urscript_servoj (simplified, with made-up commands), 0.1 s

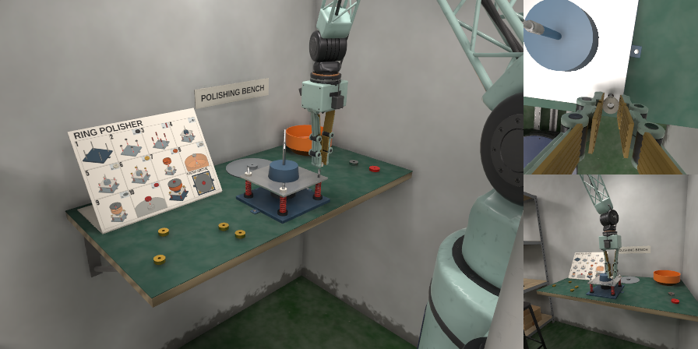R joints 28 46 104 0 30 -28, 710 -360 153, 0 0 -100, 0 -100 0, 20. Torso joints 227. Base. Camera -85 608 625, 68 -62 -39, -67 -74 1
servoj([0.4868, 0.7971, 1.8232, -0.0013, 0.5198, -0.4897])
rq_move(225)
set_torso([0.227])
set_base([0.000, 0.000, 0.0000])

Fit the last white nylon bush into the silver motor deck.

servoj([0.4870, 0.8043, 1.8222, -0.0007, 0.5147, -0.4900])
rq_move(243)
set_base([0.000, 0.000, -0.0001])
